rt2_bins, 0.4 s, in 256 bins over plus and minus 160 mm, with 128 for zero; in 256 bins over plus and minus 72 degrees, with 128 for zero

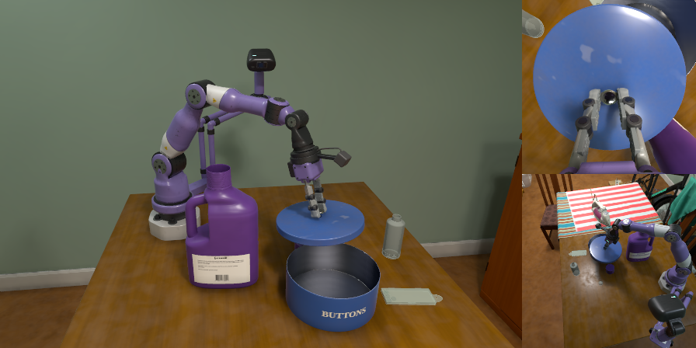R 429 74 172, 30 2 -95, 5 -100 0, 20. Camera 793 -596 579, -57 72 -39, 79 62 0

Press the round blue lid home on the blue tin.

0 169 86 111 128 126 126 224
